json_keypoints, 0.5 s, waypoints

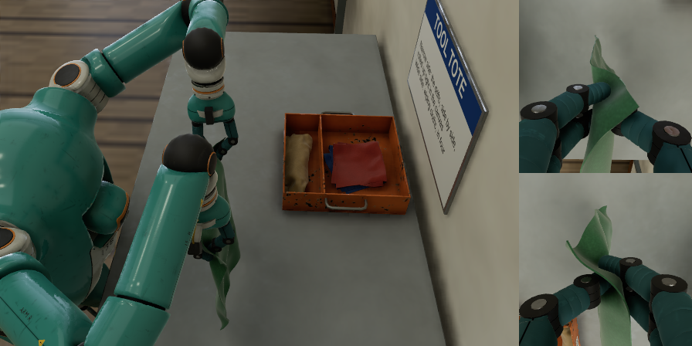R 396 -168 298, 4 8 -100, -100 -2 -5, 0, tips 0 -1 144, 12 2 147, -12 1 146. L 387 63 307, 5 -9 -99, 100 2 5, 0, tips 0 1 144, 12 -4 147, -12 -4 148. Base. Camera 500 -693 1022, -2 70 -71, 100 3 0
{"right": {"points": [390.3, -177.8, 417.8, 405.6, -167.7, 298.8, 385.6, -168.2, 297.9], "thumb": [0.0, -1.3, 144.3], "index": [11.5, 2.4, 147.1], "middle": [-11.5, 1.4, 146.1]}, "left": {"points": [381.1, 73.4, 426.2, 397.4, 63.1, 307.4, 377.4, 62.6, 306.4], "thumb": [0.0, 1.3, 144.4], "index": [11.5, -4.0, 147.1], "middle": [-11.5, -4.1, 147.6]}, "base": [0.0, 0.0, 0.000]}

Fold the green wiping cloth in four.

{"right": {"points": [382.4, -176.0, 397.4, 393.3, -167.9, 277.7, 373.3, -168.4, 277.6], "thumb": [0.0, 26.6, 124.6], "index": [11.5, -23.2, 131.8], "middle": [-11.5, -21.2, 132.4]}, "left": {"points": [373.0, 71.7, 405.2, 385.5, 63.2, 285.7, 364.9, 62.8, 285.3], "thumb": [0.0, -26.6, 124.8], "index": [11.5, 21.2, 131.5], "middle": [-11.5, 21.6, 131.5]}}
